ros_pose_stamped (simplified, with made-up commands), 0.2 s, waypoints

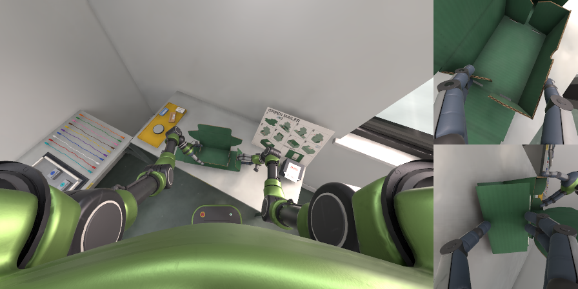R 464 -170 57, 17 83 -53, 11 52 85, 58, tips 0 -35 146, 12 40 147, -12 40 147. L 508 111 77, 9 -59 -80, -98 -19 3, 122, tips 0 75 146, 12 -62 151, -12 -66 149. Base. Head 0 62. Camera 95 0 992, 47 0 -88, 0 -100 0
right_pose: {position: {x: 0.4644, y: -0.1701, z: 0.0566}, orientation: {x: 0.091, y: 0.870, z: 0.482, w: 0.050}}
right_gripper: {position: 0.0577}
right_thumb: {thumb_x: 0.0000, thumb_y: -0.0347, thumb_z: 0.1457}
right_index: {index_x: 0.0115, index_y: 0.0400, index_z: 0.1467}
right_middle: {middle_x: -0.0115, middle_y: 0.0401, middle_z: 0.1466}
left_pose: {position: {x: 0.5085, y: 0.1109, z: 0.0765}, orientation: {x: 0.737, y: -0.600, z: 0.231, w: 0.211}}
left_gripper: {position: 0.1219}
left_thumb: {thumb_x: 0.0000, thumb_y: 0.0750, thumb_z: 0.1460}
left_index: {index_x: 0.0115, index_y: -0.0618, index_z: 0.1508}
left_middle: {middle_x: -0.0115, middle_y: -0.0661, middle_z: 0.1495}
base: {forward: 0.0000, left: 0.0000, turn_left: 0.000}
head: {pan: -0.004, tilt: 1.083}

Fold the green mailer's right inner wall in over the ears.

right_pose: {position: {x: 0.4655, y: -0.1701, z: 0.0557}, orientation: {x: 0.090, y: 0.871, z: 0.480, w: 0.049}}
right_gripper: {position: 0.0540}
right_thumb: {thumb_x: 0.0000, thumb_y: -0.0390, thumb_z: 0.1449}
right_index: {index_x: 0.0115, index_y: 0.0333, index_z: 0.1465}
right_middle: {middle_x: -0.0115, middle_y: 0.0331, middle_z: 0.1456}
left_pose: {position: {x: 0.5042, y: 0.1079, z: 0.0702}, orientation: {x: 0.732, y: -0.602, z: 0.223, w: 0.228}}
left_gripper: {position: 0.1086}
left_thumb: {thumb_x: 0.0000, thumb_y: 0.0714, thumb_z: 0.1468}
left_index: {index_x: 0.0115, index_y: -0.0843, index_z: 0.1415}
left_middle: {middle_x: -0.0115, middle_y: -0.0440, middle_z: 0.1532}
base: {forward: 0.0000, left: -0.0001, turn_left: -0.001}
head: {pan: 0.003, tilt: 1.083}
